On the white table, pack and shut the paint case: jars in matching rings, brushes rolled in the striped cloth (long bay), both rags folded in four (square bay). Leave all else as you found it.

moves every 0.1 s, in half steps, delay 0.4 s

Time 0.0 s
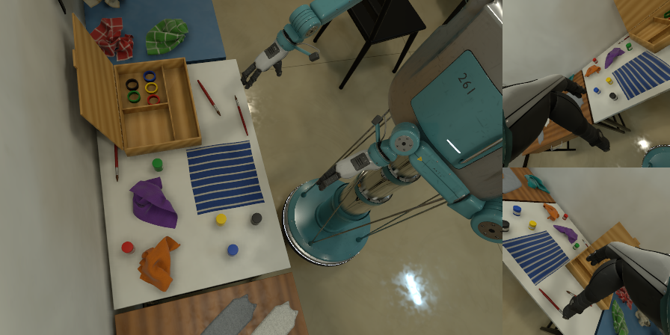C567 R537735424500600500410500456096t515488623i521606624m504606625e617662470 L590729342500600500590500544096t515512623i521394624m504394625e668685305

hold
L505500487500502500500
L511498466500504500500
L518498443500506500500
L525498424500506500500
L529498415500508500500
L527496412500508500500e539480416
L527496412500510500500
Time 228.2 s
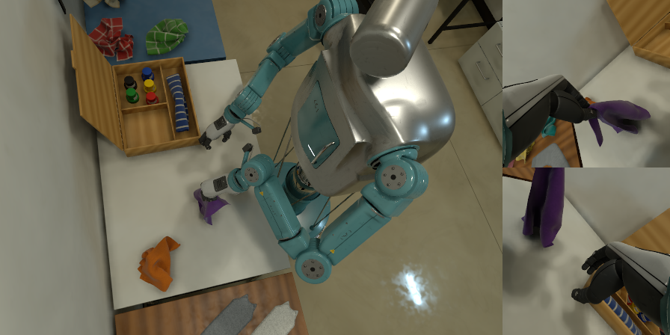C567 R503785389501600500409500458044t515517624i521576625m504577625e558745465 L503751332499600500597501525000t517460625i517449625m504454625e570728284

Re508460495 L500460500e508466512
R500498500e509460493 L500462500e508468512
Re509464493 L500466500e508470512
Re507468494 L500472500e508476512
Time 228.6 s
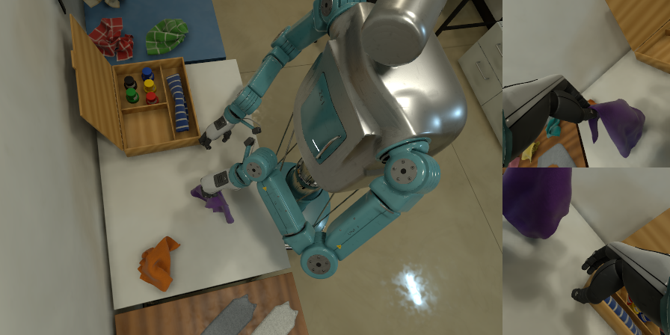C567 R503785389501600500409501459044t515517624i521576625m504577625e560736464 L503742332499600500597500525000t517460625i517449625m504454625e572721287

Re504474495 L498476499e506482511
Re504480495 L500478500e504488512
R500498500 L500484500e504492512
L500488500e504496512
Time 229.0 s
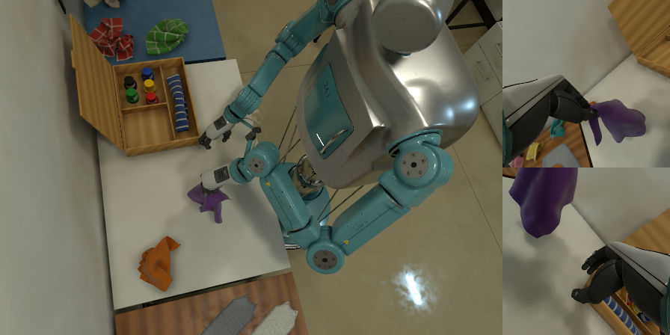C567 R503785389501600500409500458044t515517624i521576625m504577625e562729463 L503735332499600500597501525000t517460625i517449625m504454625e574715289

L500494500e504502512
Le501504509
hold
hold
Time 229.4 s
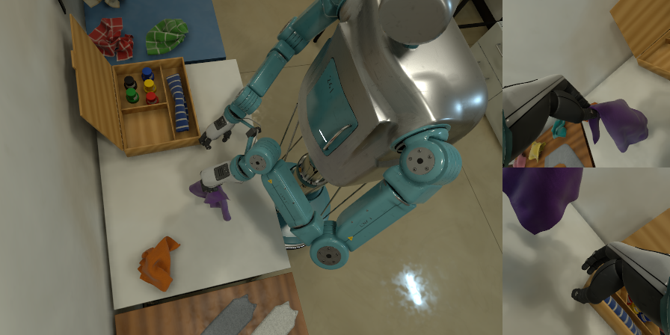C567 R503785389501600500409500458044t515517624i521576625m504577625e563725462 L502732332499600500597501525000t517460625i517449625m504454625e575713292

L500498500500500500500
hold
hold
hold
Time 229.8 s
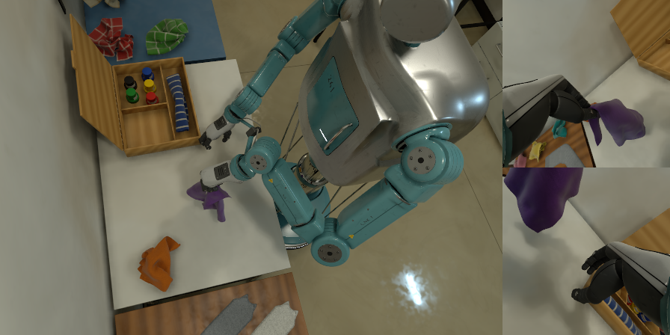C567 R503785389501600500409500458044t515517624i521576625m504577625e563725462 L502731332499600500597500525000t517460625i517449625m504454625e575713293

hold
hold
hold
hold
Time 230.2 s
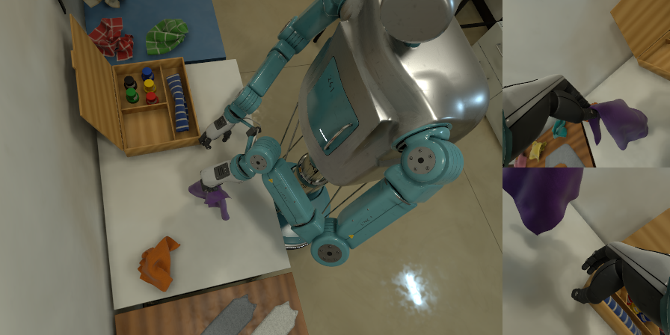C567 R503785389501600500409500459044t515517624i521576625m504577625e563725462 L502731332500600500597500525000t517460625i517449625m504454625e575713293

hold
hold
hold
hold
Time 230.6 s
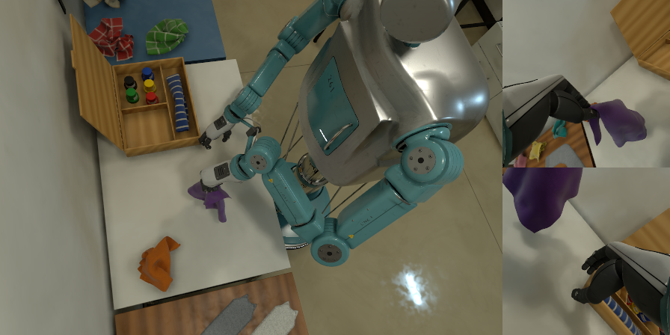C567 R503785389501600500409500459044t515517624i521576625m504577625e563725462 L502731332499600500597500525000t517460625i517449625m504454625e575713293

hold
hold
hold
hold
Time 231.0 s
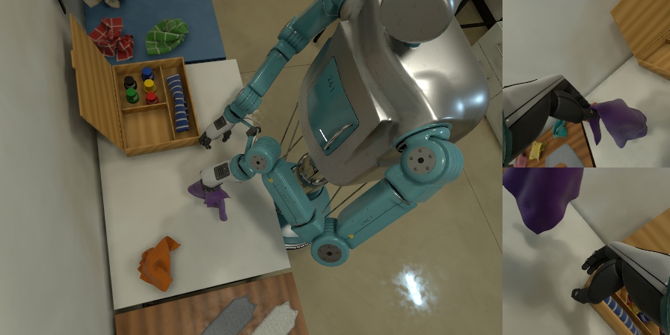C567 R503785389501600500409500459044t515517624i521576625m504577625e563725462 L502731332499600500597500525000t517460625i517449625m504454625e575713293

hold
hold
hold
hold
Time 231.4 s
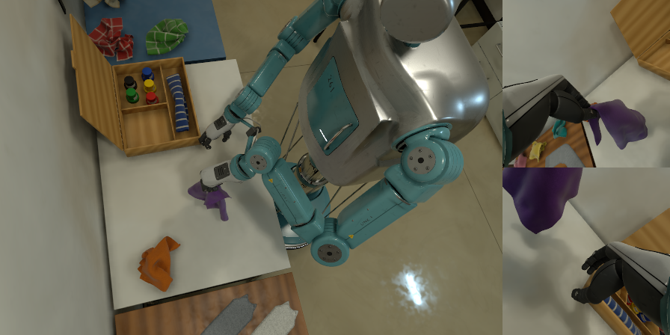C567 R503785389501600500409500459044t515517624i521576625m504577625e563725462 L502731332499600500597500525000t517460625i517449625m504454625e575713293

hold
hold
hold
hold
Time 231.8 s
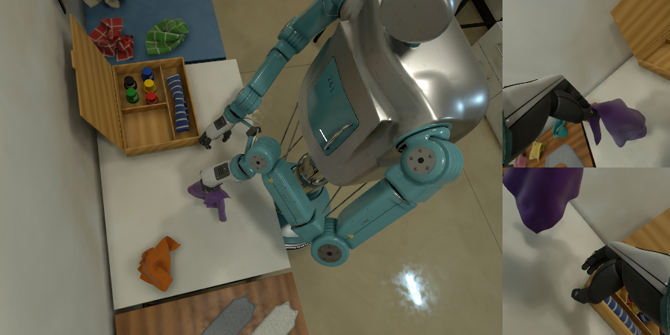C567 R503785389501600500409500459044t515517624i521576625m504577625e563725462 L502731332499600500597500525000t517460625i517449625m504454625e575713293

hold
hold
hold
hold
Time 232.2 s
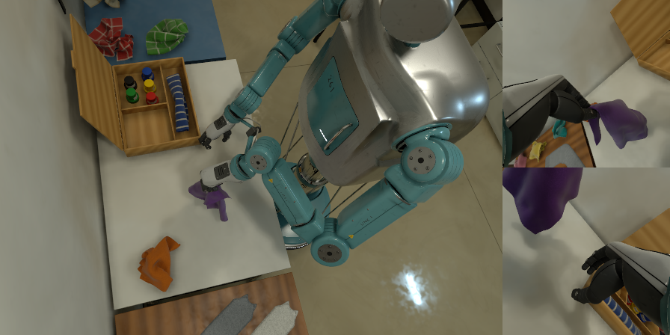C567 R503785389501600500409500459044t515517624i521576625m504577625e563725462 L502731332499600500597500525000t517460625i517449625m504454625e575713293

hold
hold
Le487474472
Le475448448
Le471436442
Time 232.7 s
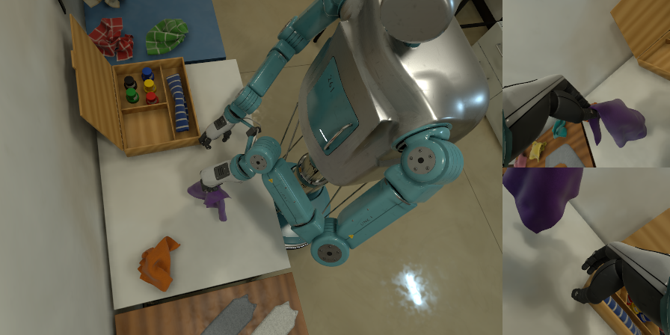C567 R503785389501600500409500459044t515517624i521576625m504577625e563725462 L502731332499600500597500525000t517460625i517449625m504454625e575713293

Le473434449
Le472432455
Le472430461
Le472428468
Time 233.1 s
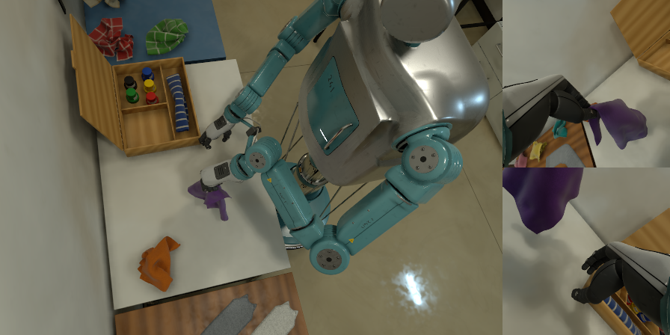C567 R503785389501600500409500459044t515517624i521576625m504577625e563725462 L502731332499600500597501525000t517460625i517449625m504454625e571705284

L500498500e471426474
Le473426481
Le473424485
Le473424492
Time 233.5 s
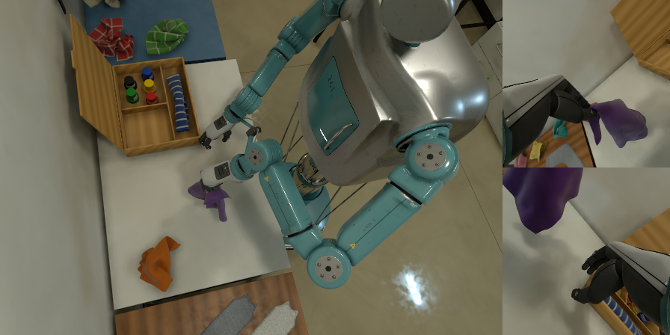C567 R503785389501600500409500459044t515517624i521576625m504577625e563725462 L502731332499600500597501525000t517460625i517449625m504454625e565690276

Le475424497
Le475422503
Le475420510
Le474420518
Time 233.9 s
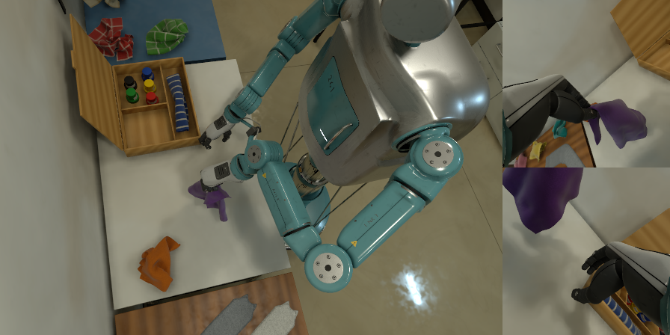C567 R503785389501600500409500459044t515517624i521576625m504577625e563725462 L503731332499600500597501525000t517460625i517449625m504454625e560675273

Le475420525
Re484490507 L500500500e484444520
Re463480518
Re449474521
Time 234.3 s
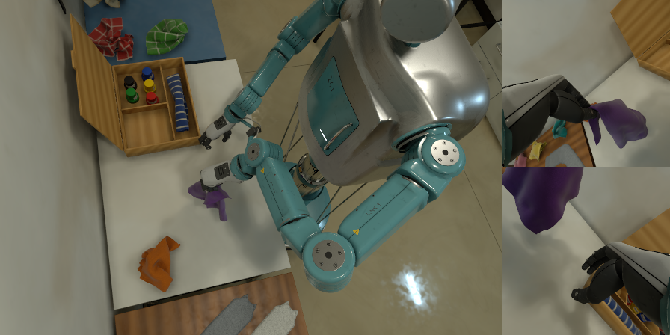C567 R503785389501600500409500459044t515517624i521576625m504577625e563725462 L502731332499600500597501525000t517460625i517449625m504454625e555658275

Re447472520 L500500500
Re447470516
Re448470512
Rt501502500i500498500m500498500e450470508
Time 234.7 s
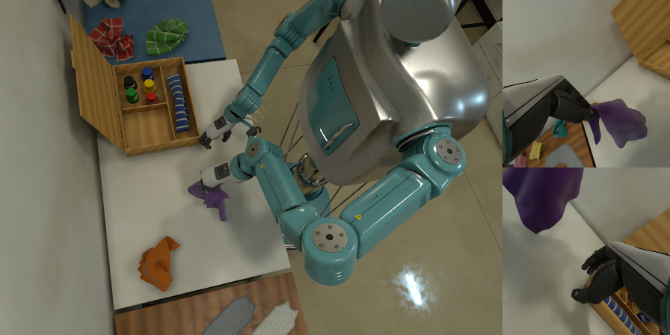C567 R503785389500600500409500459044t515517624i521576625m504577625e556722465 L503731332499600500597501525000t517460625i517449625m504454625e553651277

R501492498496502499500t501501500i500499500m500499500 L500498500500494500500
R503484499491504496500t501506499i500496499m500498499e489486513 L500498500500486500500
R504476500485508494500t500503500i500496500m500496500e499490519 L501498503500480500500
R504468500481510495500t500503500i500498500m500498500e504492523 L501496503500474500500
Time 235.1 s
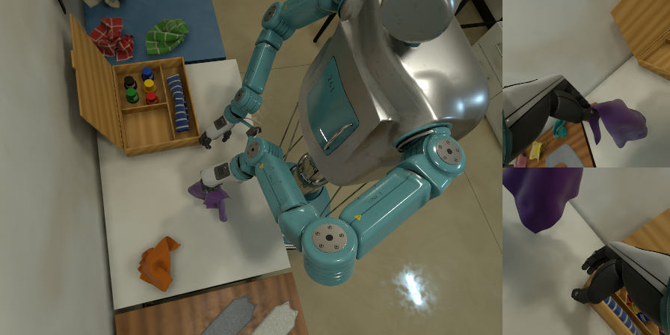C567 R503785389500600499409500459043t515518624i521576625m504576625e546716467 L503731332500600500597500526000t517460625i517449625m504454625e553651277

R505466498479510494500t500499501 L501496503500470500500
R506464496479510494500t500501500i500499500m500499500 L501496503498470499500
R504464495479512494500t500507499i500495499m500497499 L501496503498470499500
R503466497479512494500t500501500i500499500m500499500 L501496503500470500500e484500524
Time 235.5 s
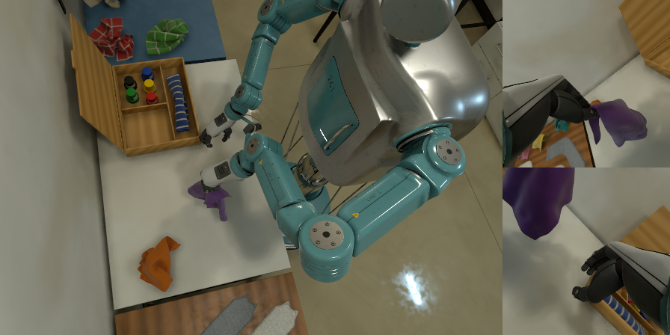C567 R504779389504599488407499464036t515521624i521572625m504573625e545714471 L503731333500600500591500541000t518460625i517449625m504454625e551652280

R506466496479510494500t500505500i500497500m500498500 L502496501500470500500
R507464494479510494500t500498501i500502501m500500501 L501496503500470500500
R508464490477512493500 L501496503500470500500
R507466488477512493500 L501496503500470500500e486498525
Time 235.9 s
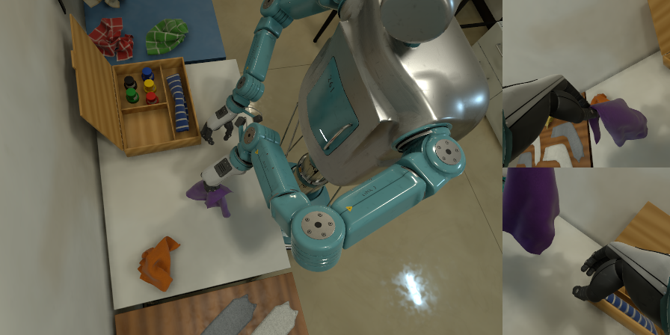C567 R505773387506596474404498471031t515525624i521569625m504571625e547712476 L503730333500600500582500558000t518460625i517449625m504455624e547653284

R508466486479512494500 L501496503498470499500
R508466484479512494500 L501496503498472499500
R508470484477514493500 L501496503500476500500
R508474486476514495500 L502496501500478500500e494502515
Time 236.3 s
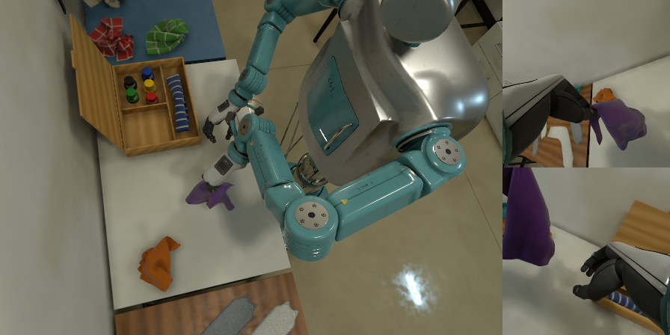C567 R507764384508590457402499481033t515523625i521571626m504571626e550712479 L503729334500600500565500576000t519460625i517449625m504455624e545654289

R509476487476516495500e525508503 L502498501500480500500
R509478487474516494500 L500498500500480500500e493502512
R508478484474516494500 L501500503500482500500
R507474481474516494500e536516490 L499494502500480500500
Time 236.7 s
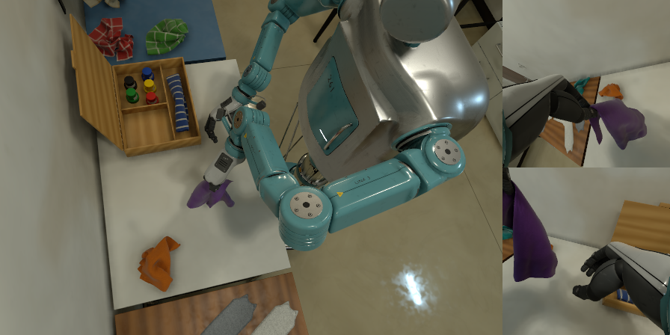C567 R508757381506581442400501490033t515523625i521571626m504571626e554713480 L504728334500600500551500586000t519459625i517449625m504456624e543655293

R509474482476516495500 L501496503500480500500
R512478481476516495500 L502498501500480500500m500503498
R510478478476516495500 L502498501500482500500
R509476476474516494500 L500498500500480500500
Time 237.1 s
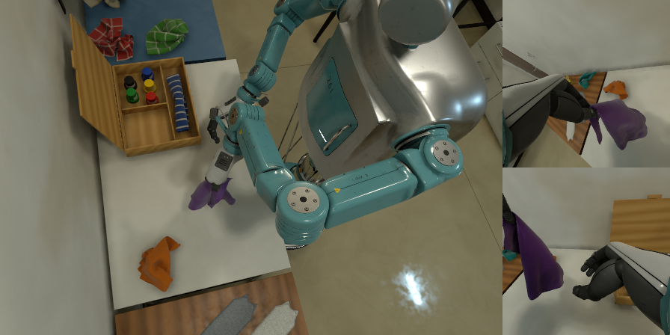C567 R510752377501569427400504502033t515523625i521571626m504571626e560717479 L504727334500600500538500592000t519459625i517449625m504456624e542655296

R509476476474516494500 L499498502500480500500
R511476476476516495500 L501498503500480500500
R513476477476516495500 L502496501500482500500
R511476476474518494500 L502498501500480500500
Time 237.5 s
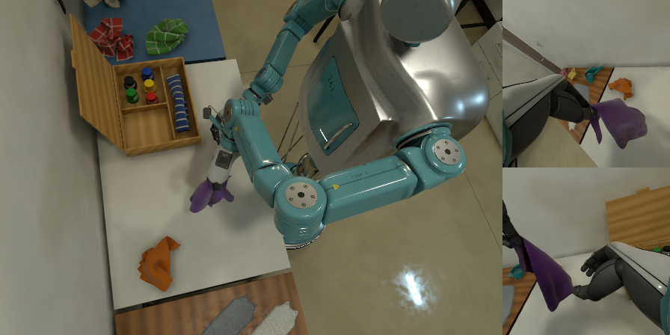C567 R512746372495555417401509512033t515523625i521571626m504571626e569721475 L504727334500600500525500597000t519459625i517449625m504457623e541656298

R512476475474518494500e549516461 L499498502500480500500
R511476476476516495500e548514459 L499498502500480500500
R511476476476516495500e552512454 L500496500500480500500
R511476476476516495500 L502496501500482500500e496494511
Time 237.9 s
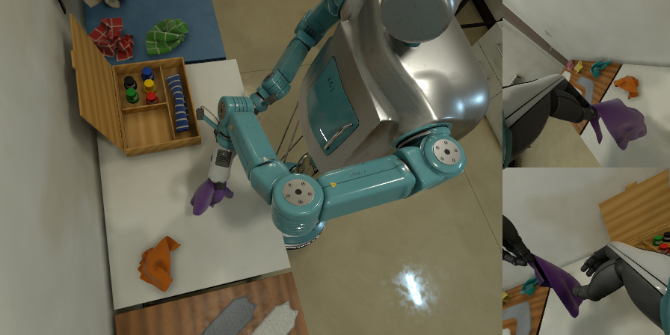C567 R514740366486539409404516522033t515523625i521571626m504571626e580726468 L504727335500600500510500599000t519459625i517449625m504457623e540658300

R510480480481514495500 L502498501500484500500e494488515
R506486483484510496500e529502470 L501498503500488500500
R504492491490506498500 Le497492507
L500500500500498500500
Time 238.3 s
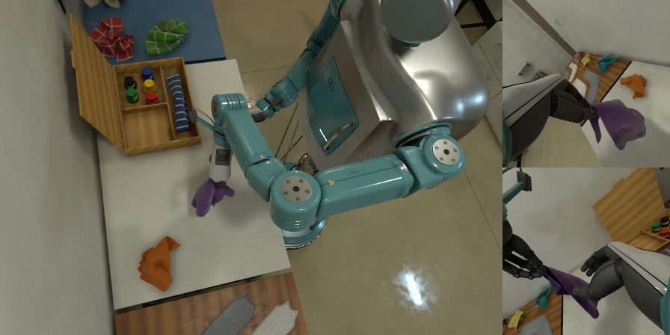C567 R516735361476524406408524529033t515523625i521571626m504571626e590728459 L504726335500600500497500600000t519459625i517449626m504457623e539658302

L500500500
hold
hold
hold
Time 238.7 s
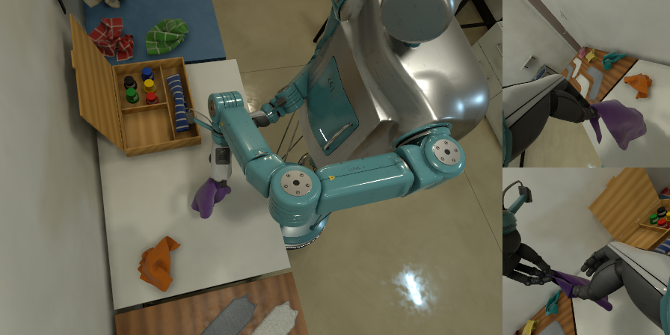C567 R516733360473519406409527531033t515523625i521571626m504571626e594729455 L504726335500600500493500600000t519459625i517449626m504457623e539656303

hold
hold
hold
hold
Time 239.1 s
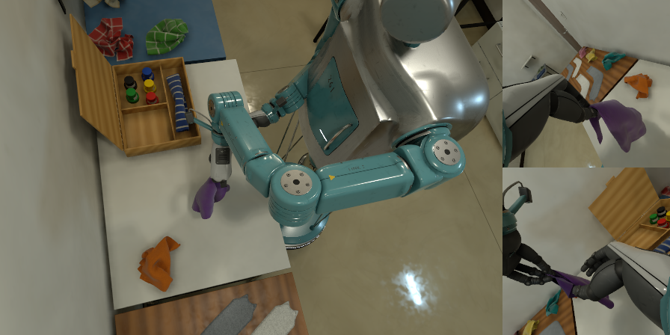C567 R516733360473519406409527531033t515523625i521571626m504571626e594729455 L504726335500600500492500600000t519459625i517449626m504457623e539656303

hold
hold
hold
hold
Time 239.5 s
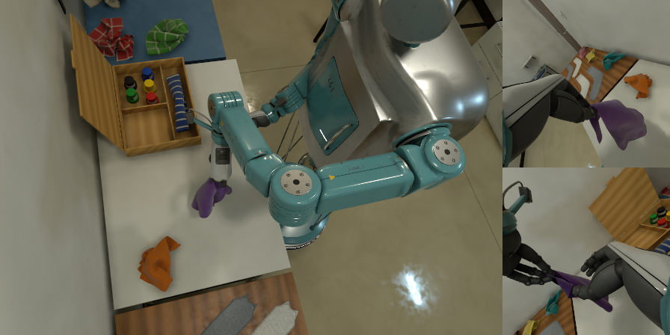C567 R516733360473519406409527531033t515523625i521571626m504571626e594729455 L504726335500600500493500600000t519459625i517449626m504457623e539656303

hold
hold
hold
hold
hold
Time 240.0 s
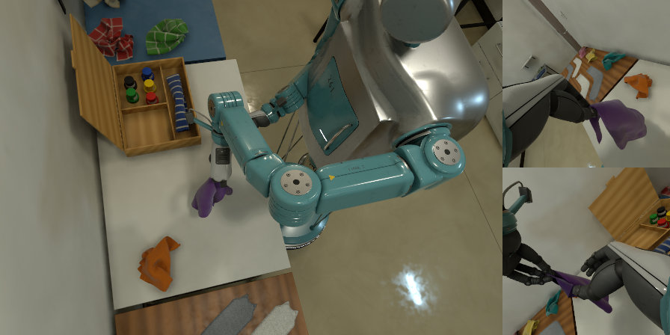C567 R516733360473519406409527531033t515523625i521571626m504571626e594729455 L504726335500600500493500600000t519459625i517449626m504457623e539656303

hold
hold
hold
hold
